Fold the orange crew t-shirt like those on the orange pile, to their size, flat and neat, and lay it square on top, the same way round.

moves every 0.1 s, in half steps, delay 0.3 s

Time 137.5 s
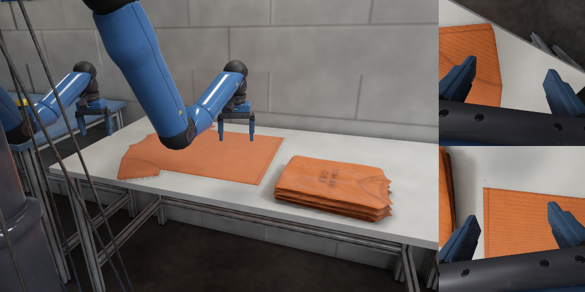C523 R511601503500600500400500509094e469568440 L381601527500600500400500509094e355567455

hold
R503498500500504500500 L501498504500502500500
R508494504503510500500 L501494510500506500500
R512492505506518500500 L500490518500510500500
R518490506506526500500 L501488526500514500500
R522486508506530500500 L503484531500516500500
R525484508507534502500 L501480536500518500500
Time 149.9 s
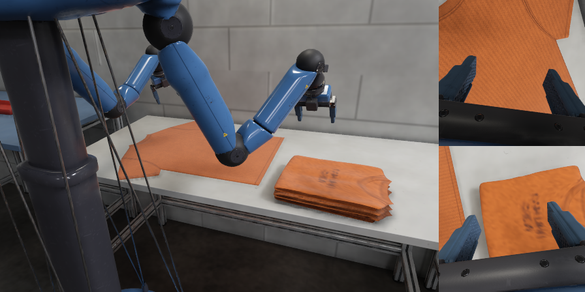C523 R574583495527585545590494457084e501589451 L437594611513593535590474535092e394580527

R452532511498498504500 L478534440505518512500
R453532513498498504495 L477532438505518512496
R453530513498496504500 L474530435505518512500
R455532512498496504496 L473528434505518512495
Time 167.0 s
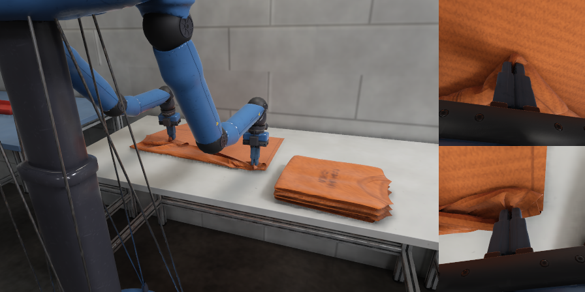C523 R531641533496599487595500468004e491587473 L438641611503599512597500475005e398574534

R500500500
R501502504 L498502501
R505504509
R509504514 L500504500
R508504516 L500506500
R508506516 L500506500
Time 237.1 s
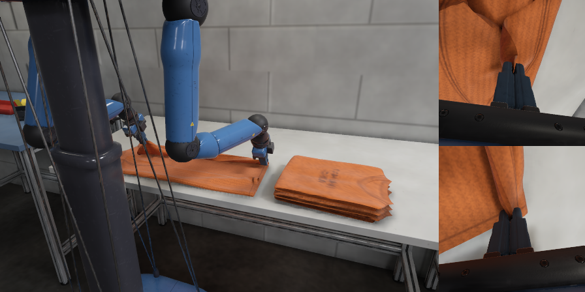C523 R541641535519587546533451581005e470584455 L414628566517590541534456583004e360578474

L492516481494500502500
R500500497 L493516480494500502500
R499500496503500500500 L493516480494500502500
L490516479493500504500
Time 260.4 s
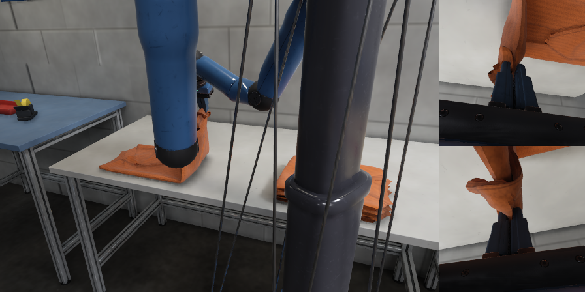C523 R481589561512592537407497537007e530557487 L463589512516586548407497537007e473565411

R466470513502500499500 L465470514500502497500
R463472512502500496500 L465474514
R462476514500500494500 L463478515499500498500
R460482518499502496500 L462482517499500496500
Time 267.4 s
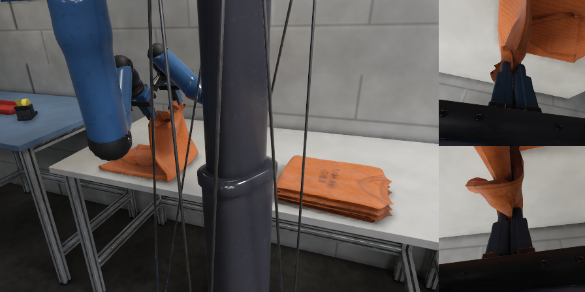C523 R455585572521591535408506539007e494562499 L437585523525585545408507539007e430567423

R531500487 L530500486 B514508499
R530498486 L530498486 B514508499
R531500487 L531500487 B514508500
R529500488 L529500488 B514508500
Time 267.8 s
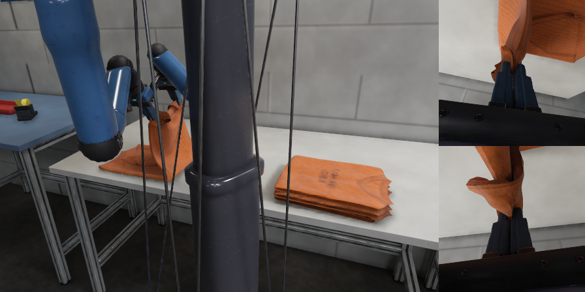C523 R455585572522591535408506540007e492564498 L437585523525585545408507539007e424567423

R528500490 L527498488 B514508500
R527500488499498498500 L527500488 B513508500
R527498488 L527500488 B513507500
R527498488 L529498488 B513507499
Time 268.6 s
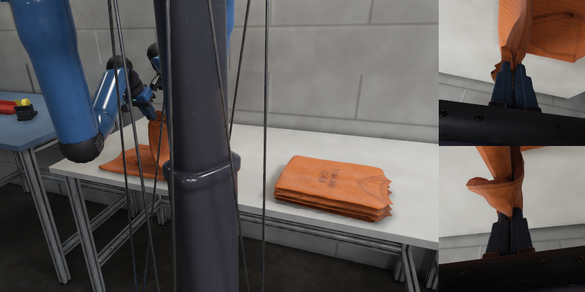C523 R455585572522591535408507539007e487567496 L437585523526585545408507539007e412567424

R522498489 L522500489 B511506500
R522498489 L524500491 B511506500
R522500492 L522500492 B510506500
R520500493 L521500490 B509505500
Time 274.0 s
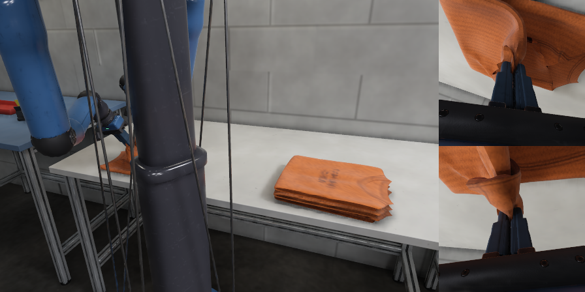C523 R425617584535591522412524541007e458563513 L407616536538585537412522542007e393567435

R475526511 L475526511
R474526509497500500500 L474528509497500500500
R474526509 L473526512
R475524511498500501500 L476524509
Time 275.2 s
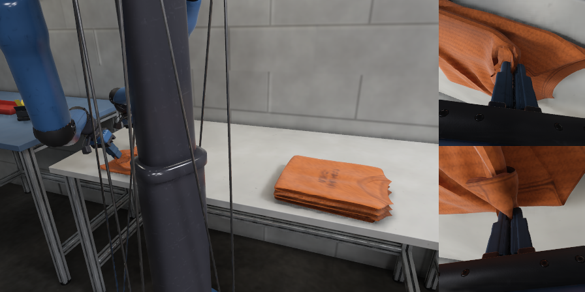C523 R410632590535592518412526540007e443553526 L392631541539586533412524542007e388565446

hold
hold
hold
hold
L498500501
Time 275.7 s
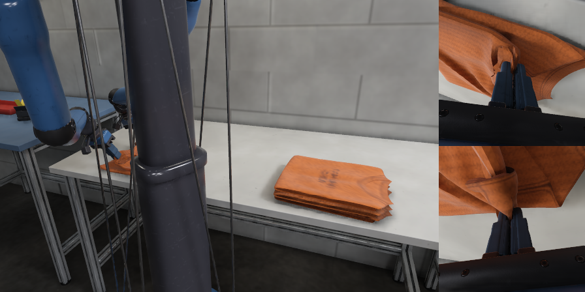C523 R410632590535592518412526540007e443553526 L392632541539586533412524541007e388565446

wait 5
R502506496500500503500 L500504503501500502500
R505510493502498506500 L500510506502500506500
R503510495503498510500 L498510504503498510500
R500508497503498513513 L498506501502498512513
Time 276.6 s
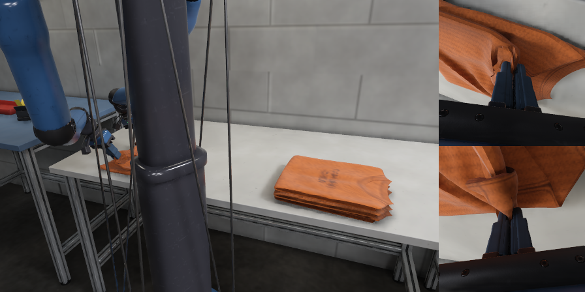C523 R410632590535592518412526540007e444553526 L391632542539586533412524541007e388565446

R500506500504498515500 L500504500502496514500
R500502500506498516527 L500504500503496516527
R502500499507498518500 L502502499504496517500
R504500499505496519514 L504500499504496520523
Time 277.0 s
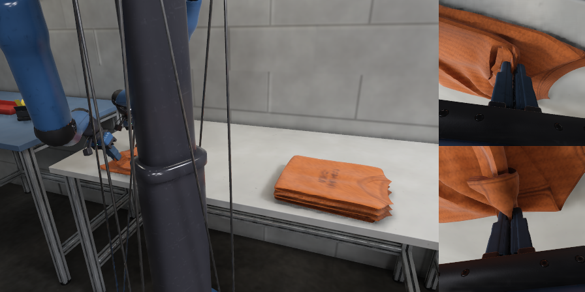C523 R410635589527594521410517539007e449557522 L391634543532588535410516541007e389565445

R507504496505496522500 L509502495504496520500
R510506494507498520500 L510504494504496520500
R512508495505498519500 L509508495503496519500
R504508499504498517500 L506510498501496517500
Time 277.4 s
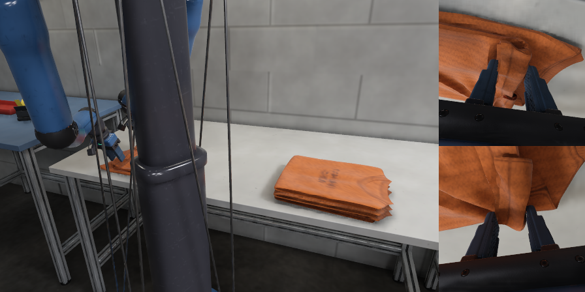C523 R411635589513596525407503538040e457562516 L392635542518591538408502538040e392566441

R496510501502498512500 L498510501500496513500
R490508503501498507500 L490508503498498507500
R481506508 L478506508
R473504512 L472504510
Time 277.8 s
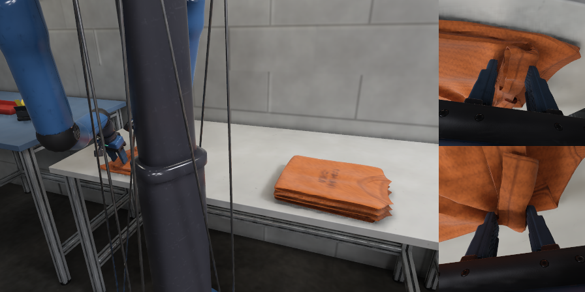C523 R412637588499596529407488536040e463564511 L393636542504591540407489535040e393566440

R468502511 L469502513
R466500513 L468500514
R468500514501500502500 L469500513500500503500
R469500513501500504500 L466500513501500504500
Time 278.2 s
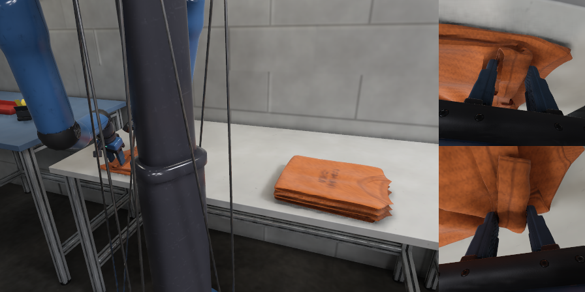C523 R407638590497596529407486535040e459562515 L389638543502592539407487535040e392566443

R468500511501500504500 L466500513501498504500
R466500513501500504500 L468500511501498504500
R468500514501498504500 L469502513501500504500
R468500514503498503500 L468502514503500503500
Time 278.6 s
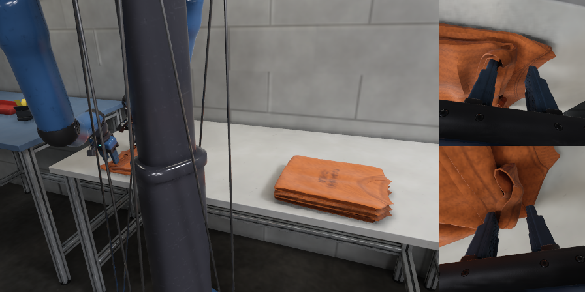C523 R400638593495595529408485535040e454560519 L381638547500592540407485535040e391565446

R466500513503500503500 L468500514503498503500
R468500511501500504500 L466500513501498504500
R471500512502500506500 L469500513502500506500
R473498512 L472498510
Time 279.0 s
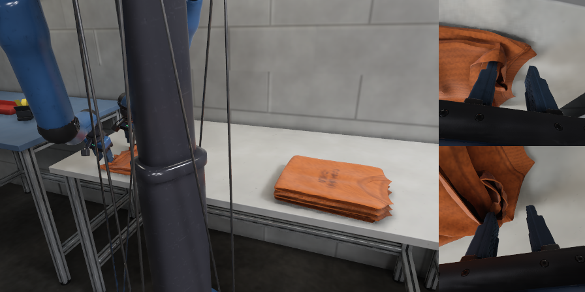C523 R393639596493595531408482535040e448556524 L374638549498591541408483534040e389564450

R476490509500498503500 L477490506500498503500
R482480507 L482480507
R496468501499500496500 L494468502500500497500
R506454498499502493500 L506456498499502493500
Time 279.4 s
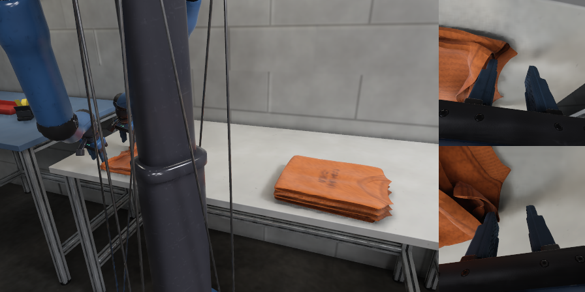C523 R386638599490594532408479534040e443552528 L367638552495591542408480533040e387563452

R516444492497502490500 L519446492495502491500
R528440487495502488500 L528438490494502490500
R535440486495502488500 L535440486495504488500
R540446485495502488500 L540446485495504488500
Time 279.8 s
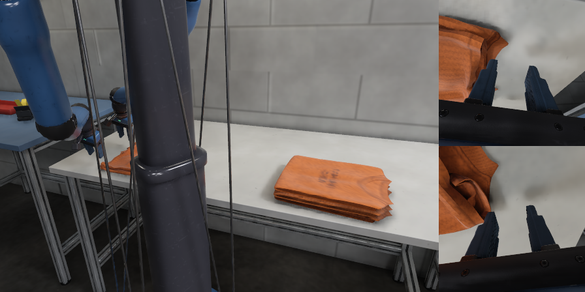C523 R386630599493595531408482535040e445554526 L367630552498591541407483534040e387564451

R534462487495502488500 L534460487497502490500
R524478491495502491500 L524476491498502491500
R512488495 L512490495498502494500
hold
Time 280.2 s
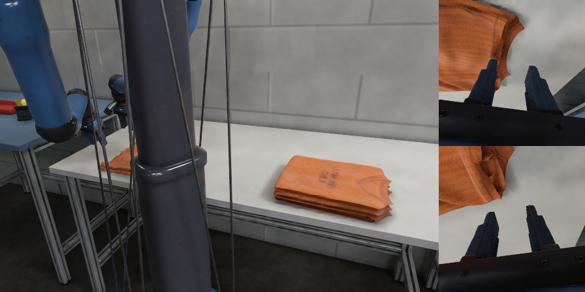C523 R393618596501596528407491536040e448557523 L374617549506592538407492536040e388564449

R500500500499500498500
hold
hold
hold
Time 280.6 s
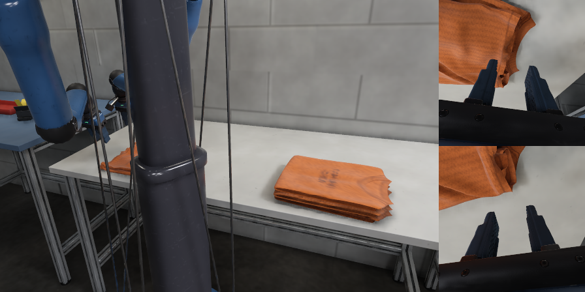C523 R395616595505596526407494537040e449557523 L376615548510593537407495537040e388564449

B500501497
B500502492
B500504487
B500505482
B500507477
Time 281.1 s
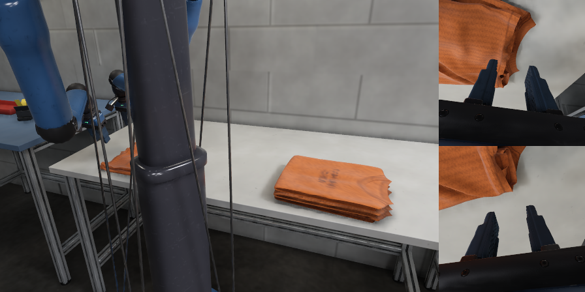C523 R396616595505597525407495538040e449557522 L377615549510593536407495538040e388564449

B500508472
B500509467
B500511462
B499512457
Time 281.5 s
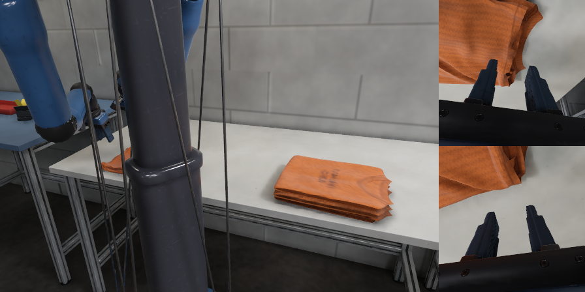C523 R404616596507597525410495543040e452557520 L382615551512593536410495543040e386564452

B500513452
L502498499 B500515448
B500516444
B500517441
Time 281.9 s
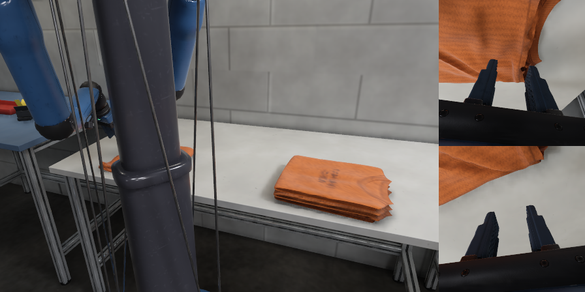C523 R419616598510597524416495554040e458557516 L392615556517593534416495554040e384564457

B500518437
B500519433
B501520430
B501521427
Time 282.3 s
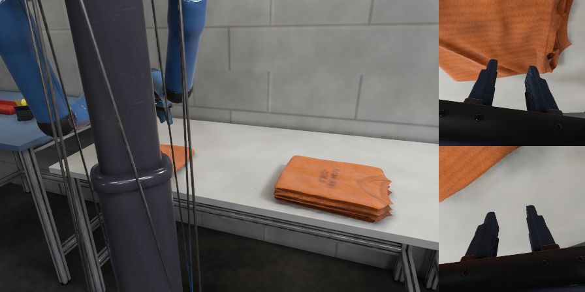C523 R441616596514597522427495568040e465557509 L407615560522593531427495568040e381564464

B500521425
B500521423
B501522421
B501523419
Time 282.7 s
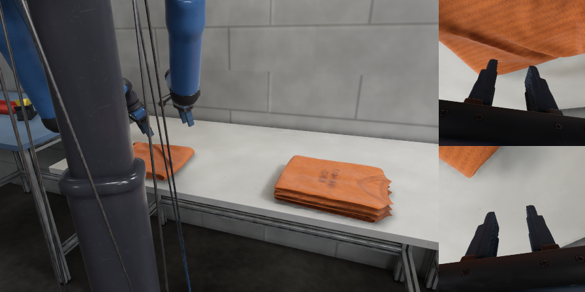C523 R468616589518597518444495583040e472557498 L426615561528593525444495583040e380564473

B501524417
B501524417
B501523417
B500523416
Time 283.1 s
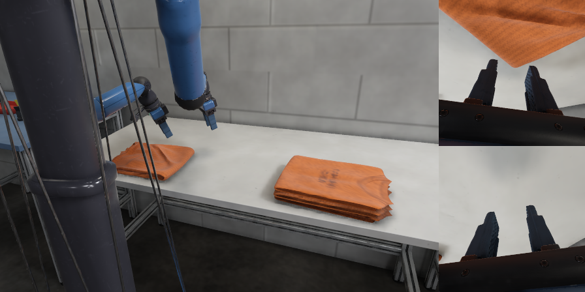C523 R495616574522597513466495594040e477557485 L448615557534593517466495594040e382564484

B500524417
B501524417
B501523417
B501523419
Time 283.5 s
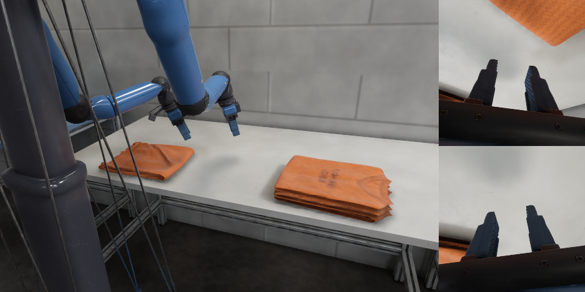C523 R519616552525597507492495600040e478557470 L469615548537593508492495600040e386564494

B501523421
B501522422
B500521424
B500521427
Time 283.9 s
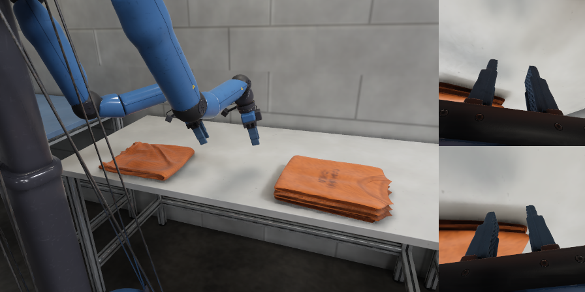C523 R535616525526597501517495598040e475557456 L486615534538593498517495598040e392564503

B500520429
B500519432
B500518436
B501517439
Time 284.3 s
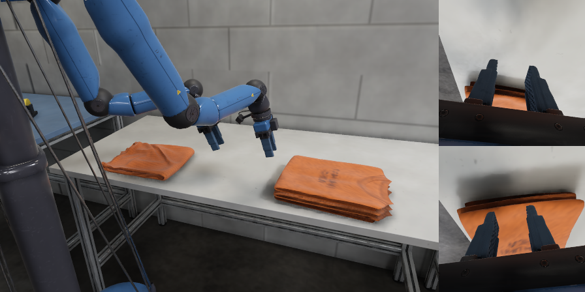C523 R544616497525597494540495592040e470557445 L498615517536593489540495592040e400564509

B501516442
B500515447
B499514451
B500513455
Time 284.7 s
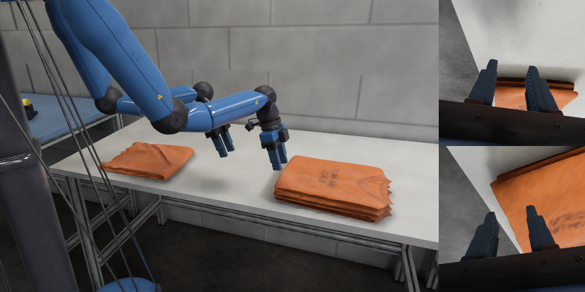C523 R546616472524597490557495582040e463557436 L505615501533593482557495582040e407564512

R499498498 B500511460
B500510465
B500509470
B500507475
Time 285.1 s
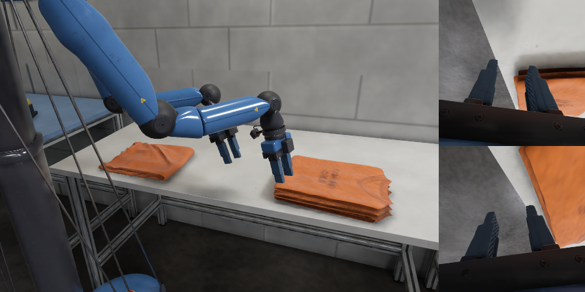C523 R545616454522597486569495573040e458557430 L509615488530593478569495573040e412564514

B500505480
B500504485
B500503491
B499501496
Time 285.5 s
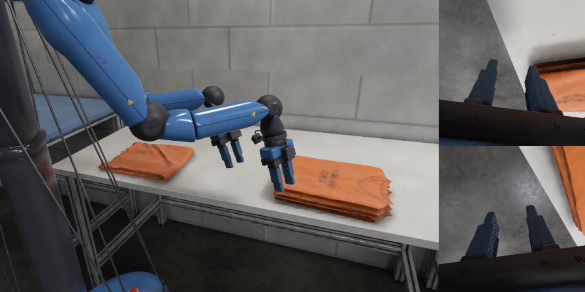C523 R543616443521597484575495566040e454557428 L510615481528593475575495566040e416564515

hold
hold
hold
R495500504501496502506 L500500503503502503506
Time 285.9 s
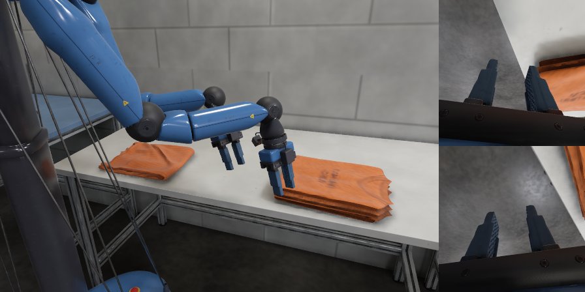C523 R542616440520597484576495564040e453557427 L510615478528593474576495564040e416564515

R490502506504492502500 L499500508505504503500
R486502509505488503500 L497500513507506505500
R485502510507486505500 L495502512508508506500
R481502511508484504500 L494502515511508509500
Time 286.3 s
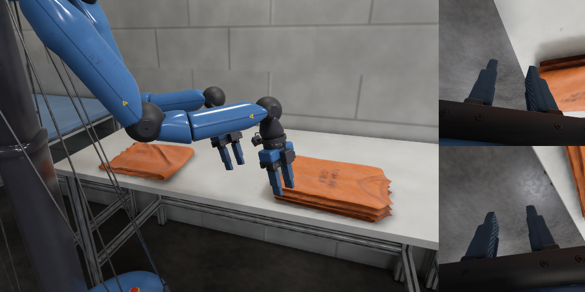C523 R541616440520597485575495566040e452557427 L510615479526593475577495564040e417564515

R476504515509482505500 L494502518513508510500
R473506517511478507500 L494504521513510510500
R470506520511476507500 L492504525515512511500
R468504524512474505500 L492504530516514513500
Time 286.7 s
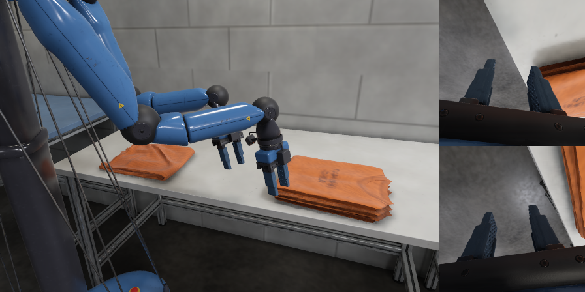C523 R537616443518598493567493574046e449559426 L509616482520596481581495559046e420563514

R465506527514474507500 L490504532517514514500
R462508526512472508500 L489504533519514513500
R462506529512472508500 L487506534519514513500
R460506531515472508500 L486506536517512514500
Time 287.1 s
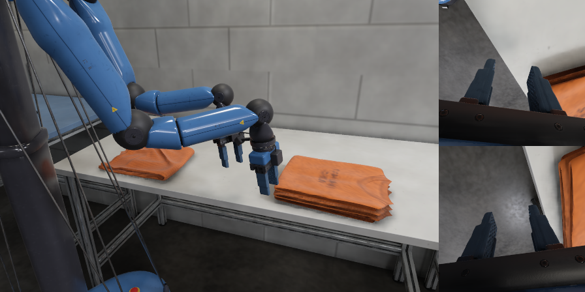C523 R530618448514599505552489585046e444561424 L507617488509599491587497550046e424562513

R462506529515474508500 L484506537517512514500
R460506531512474508500 L485506538517514514500
R459506532514472507500 L487506537519514513500
R459506532514472507500 L485506538519514513500
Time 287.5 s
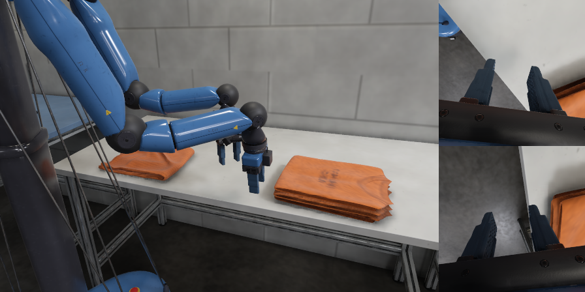C523 R522619454505598517534482592046e441562423 L504618496498600504591500541046e427561513

R459508532512474508500 L484506540517514514500
R457508533514472507500 L485506541516514513500
R456508534514472504500 L485506541516514513500
R456506537513472503500 L484508540517514514500
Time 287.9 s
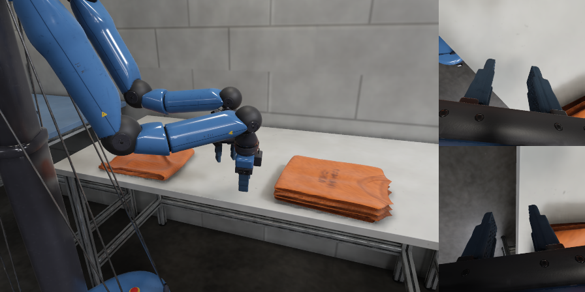C523 R513621461495596526515474596046e438563423 L501620505489598518595505531046e429560513

R457506539513472500500 L484506540514514514500
R455508540513472500500 L482506541506514516500
R454508541514472501500 L480508545497514518500
R454508544514472501500 L479510546495514519500
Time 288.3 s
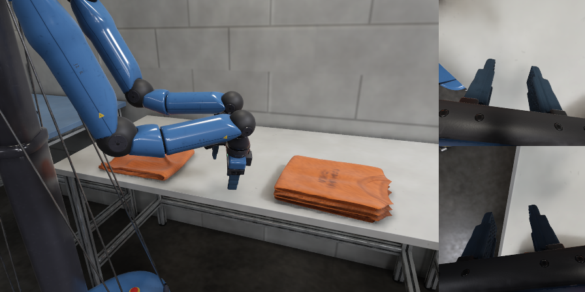C523 R503623469486593534495465594046e435564423 L497622514481593531597512521046e430559513

R453508547513472500500 L477510548495516519500
R452508548513472500500 L476510549495516519500
R450508547513472500500 L473512552495514519500
R452510545513470500500 L473512552495514519500
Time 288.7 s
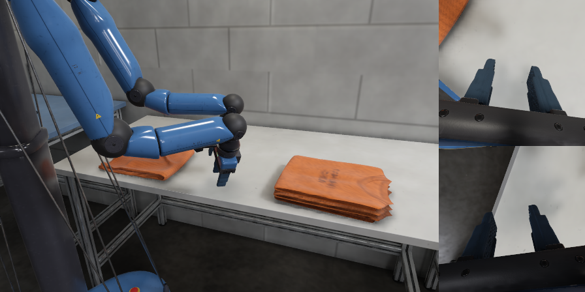C523 R493625479478589539475456586046e432565424 L493624524472590533596526510046e431559516

R450510547514470501500 L470512551495516519500
R452510548514472501500 L470512551495516519500
R450510547513472500500 L470514551495514519500
R449512545513472500500 L470514551495514519500
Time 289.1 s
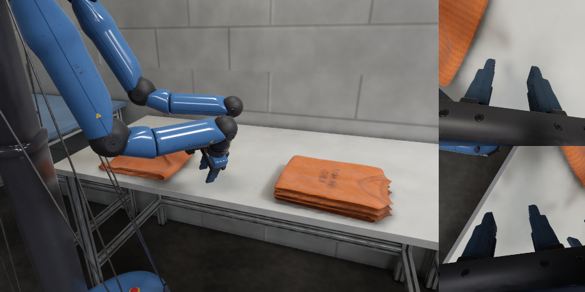C523 R482627489469585542456448574046e431565427 L487626535462587533591541497046e430560520

R451514544514474501500 L470514551495516519500
R454514544514476501500 L470514548495514519500
R454514544513480503500 L469516544496512517500
R454516541513484503500 L471516540496508514500
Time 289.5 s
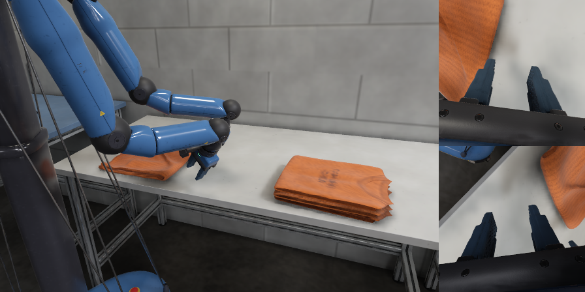C523 R470630500459581542442441557046e431564430 L480630547453581534583554485046e430560524

R456518537513486503500 L471518537497506513500
R461516535513488503500 L474516532499504511500
R466516531510490502500 L476516528498502510500
R469514526508490501500 L480514522498502507500
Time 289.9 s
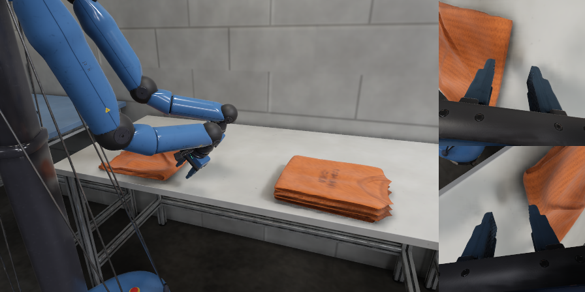C523 R460633509452576543436435542046e432563434 L473633557446576535574563477046e431559527

R472512523508492501500 L481512521500502506500
R479510518506494500500 L483510517500502506500
R483508514504494502500 L487508513498502504500
R491504508 L494504505
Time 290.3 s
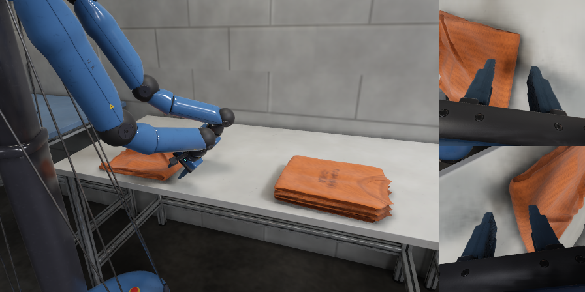C523 R452637516447572545434432531046e433562438 L468637563442573535569568474046e432559529

L498502501
hold
hold
R496502501 L497502500
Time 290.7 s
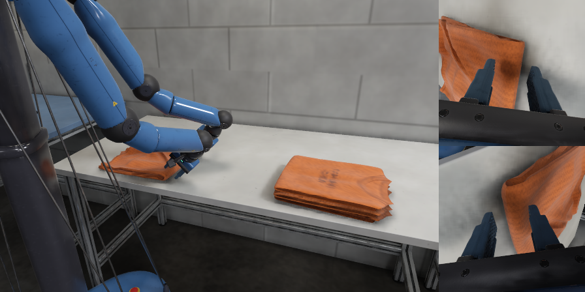C523 R449639519445570545433431527046e434561440 L466639565440572535567569473046e432558530

R493506504 L494506502
R490508506 L491510502
R490508506 L491510502
R487506503 L490506503
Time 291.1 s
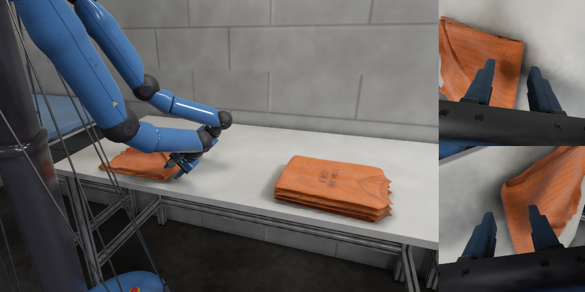C523 R448639519445570545433431527046e433561440 L465639565440572535567569473046e432559530

R485504504 L487504506
R484504506 L484504508501500502500
R481504508 L481504508
R481504508 L481504508
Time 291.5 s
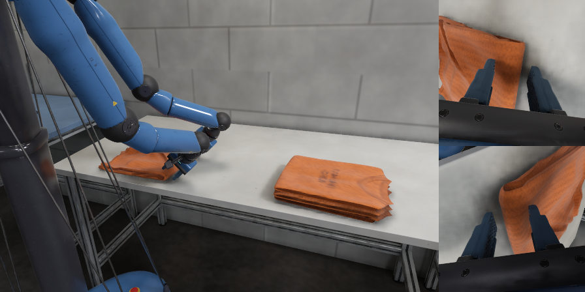C523 R447640520445571545433431527046e433561440 L464640566441572535567569473046e430559530

R481504508 L482504510
R484504508 L484504508
R487504506 L485504507
hold
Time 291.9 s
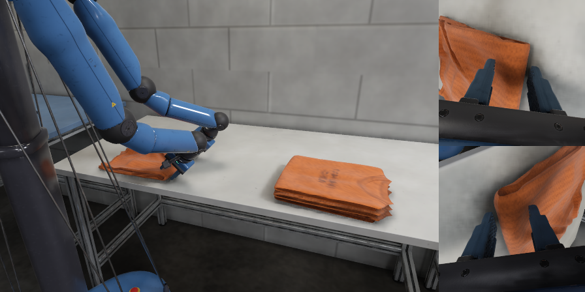C523 R444640521445571544433431528046e431562440 L462640566440572535567569473046e428560530

hold
R493502504
hold
hold
R495502504501500502495 L493504504501500502495
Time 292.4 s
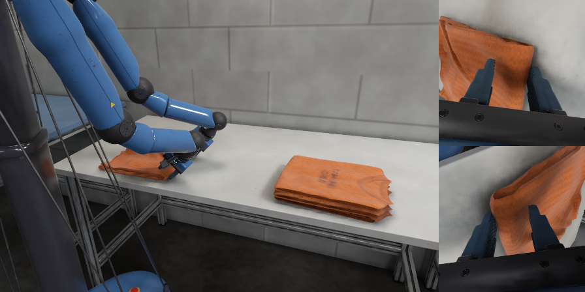C523 R443640521445571544433431528046e431562440 L461641567440572535567569473046e427561530

R497502503501500502490 L494504505501500502490
R498504501 L495504504
R498504501501500502485 L495506504501500502485
R498504501
R503502503500500500494 L501502502501502502494
